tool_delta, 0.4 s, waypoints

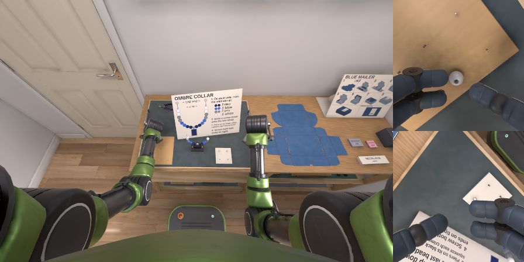R 278 741 377, 0 100 -1, -68 0 -74, 20, tips 0 -19 129, 12 18 131, -12 18 131. L -265 930 483, 0 100 0, -66 0 75, 20, tips 0 19 129, 12 -18 131, -12 -18 131. Base. Camera 1769, 0 87 50, 100 0 0

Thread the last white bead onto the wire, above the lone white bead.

R500500500500500500501t500500500i500500500m500500500 L500500523500500500501t500500500i500500500m500500500 B500500500
